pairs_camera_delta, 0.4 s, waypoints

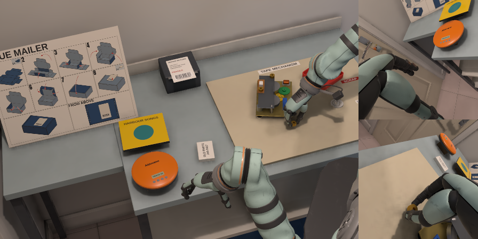R 348 9 1612, 8 70 71, -92 33 -21, 4, tips 13 27 105, 13 50 105, 5 37 52. L 67 187 1251, 8 70 71, 91 23 -33, 81, tips 13 10 103, 18 -89 104, 3 -89 105. Base. Camera 1222, -8 -70 -71

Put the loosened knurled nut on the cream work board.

R: position x=+1 y=+8 z=+7 rotation rx=+0.8 ry=+5.9 rz=+5.8 grip=-4 thumb thumb_x=+1 thumb_y=+11 thumb_z=-3 index index_x=+2 index_y=-11 index_z=-4 middle middle_x=+0 middle_y=+0 middle_z=+1 | L: position x=+0 y=+0 z=+0 rotation rx=+0.1 ry=+0.0 rz=+0.0 | base forward=+0 left=+0 turn_left=+0.0
